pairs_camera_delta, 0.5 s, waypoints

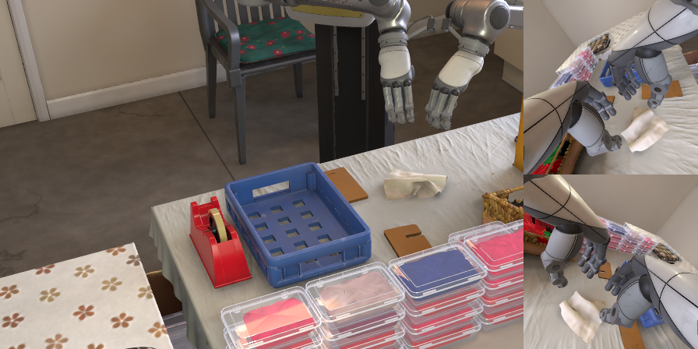R 324 -138 1762, 20 87 45, -21 49 -85, 34, tips 14 26 134, 25 76 136, 6 76 135, -11 77 131. L 395 -128 1736, -2 81 58, 61 -45 65, 38, tips 14 -23 134, 25 -78 135, 6 -78 135, -11 -79 131. Camera 1030, -7 -84 -54

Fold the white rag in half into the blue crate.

R: position x=+8 y=+101 z=+63 grip=+1 thumb thumb_x=+0 thumb_y=+0 thumb_z=+0 index index_x=+0 index_y=+1 index_z=+0 middle middle_x=+0 middle_y=+1 middle_z=+0 ring ring_x=+0 ring_y=+0 ring_z=+0 | L: position x=+8 y=+101 z=+64 rotation rx=+0.1 ry=+0.0 rz=+0.0 grip=-1 thumb thumb_x=+0 thumb_y=+0 thumb_z=+0 index index_x=+0 index_y=+0 index_z=+0 middle middle_x=+0 middle_y=+0 middle_z=+0 ring ring_x=+0 ring_y=+0 ring_z=+0
